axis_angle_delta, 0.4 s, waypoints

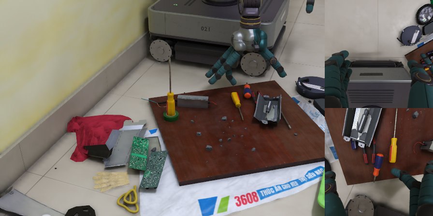R 254 -462 92, 4 -9 -100, -89 -45 1, 186, tips 0 -157 208, 37 161 210, 0 57 235, -37 161 209. L 449 -46 339, 0 0 -100, 0 -100 0, 202, tips 0 120 232, 37 -117 234, 0 -117 234, -37 -117 234. Camera 572 -2116 963, -34 78 -52, 92 38 -3

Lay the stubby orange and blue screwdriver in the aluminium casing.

right position: -2.2 1.6 -0.1; rotation: 0.07 -0.07 0.99 3.2; gripper: 18.6; thumb: 0.0 0.1 0.0; index: 0.0 0.5 -0.5; middle: 0.0 0.1 -0.1; ring: 0.0 0.4 -0.4
left position: 0.0 0.0 -0.1; rotation: -0.60 -0.69 -0.41 0.1
